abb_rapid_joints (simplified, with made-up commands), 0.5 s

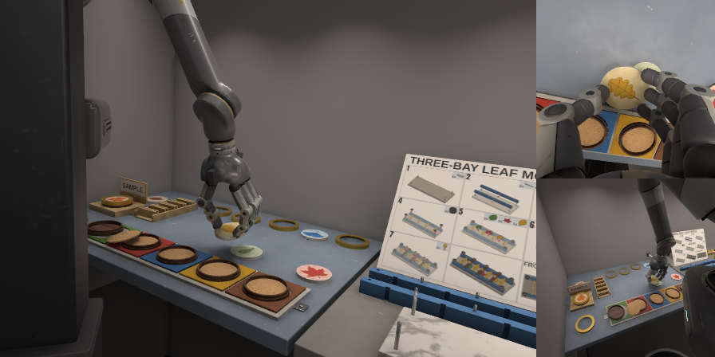R joints 20 49 -41 134 -65 -33 164, 277 -362 78, 12 -18 -98, -60 -79 7, 51, tips 0 -36 176, 30 30 178, 0 38 178, -30 31 178. Torso joints 920. Base. Camera -583 -176 358, 94 -30 -19, -29 -95 7
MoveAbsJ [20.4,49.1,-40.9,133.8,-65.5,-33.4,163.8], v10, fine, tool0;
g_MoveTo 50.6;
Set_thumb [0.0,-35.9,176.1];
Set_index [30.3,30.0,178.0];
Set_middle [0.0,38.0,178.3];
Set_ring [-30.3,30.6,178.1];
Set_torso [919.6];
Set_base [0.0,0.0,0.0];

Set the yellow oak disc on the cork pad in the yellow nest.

MoveAbsJ [38.9,42.3,-27.7,137.0,-48.1,-16.0,156.5], v200, fine, tool0;
g_MoveTo 35.7;
Set_thumb [0.0,-19.5,171.8];
Set_index [30.3,22.5,176.2];
Set_middle [0.0,27.4,176.5];
Set_ring [-30.3,23.0,176.3];
